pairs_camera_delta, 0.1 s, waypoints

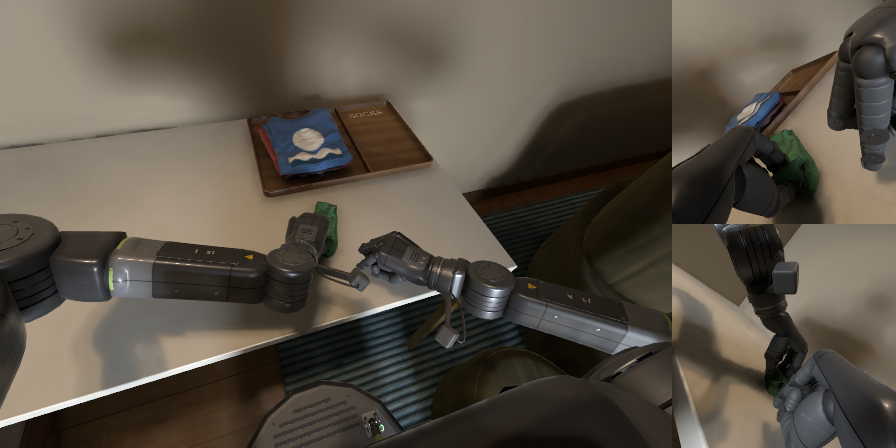R 53 84 577, -57 22 79, -66 -70 -28, 0, tips 21 44 81, 18 48 125, 6 44 74, -10 40 66, -22 39 60. L -36 42 620, 0 31 95, -16 94 -30, 7, tips 16 -38 123, 21 -60 125, 4 -60 125, -13 -56 122, -28 -57 109. Base. Head -17 49. Camera 1325, 5 -60 -80

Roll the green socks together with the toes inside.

R: position x=+0 y=+1 z=+2 rotation rx=+0.0 ry=+0.4 rz=+0.1 thumb thumb_x=+0 thumb_y=+1 thumb_z=+1 index index_x=+0 index_y=+1 index_z=+0 middle middle_x=+0 middle_y=+0 middle_z=+0 ring ring_x=+0 ring_y=+0 ring_z=+0 little little_x=+0 little_y=+1 little_z=+0 | L: position x=+0 y=+0 z=+0 rotation rx=-0.1 ry=-0.2 rz=+0.1 grip=-6 thumb thumb_x=-1 thumb_y=+0 thumb_z=+0 index index_x=+0 index_y=+2 index_z=-1 middle middle_x=+0 middle_y=+0 middle_z=+0 ring ring_x=+0 ring_y=-4 ring_z=+0 little little_x=+0 little_y=-5 little_z=+0 | base forward=+0 left=+0 turn_left=+0.0 | head pan=+0.5 tilt=-0.2
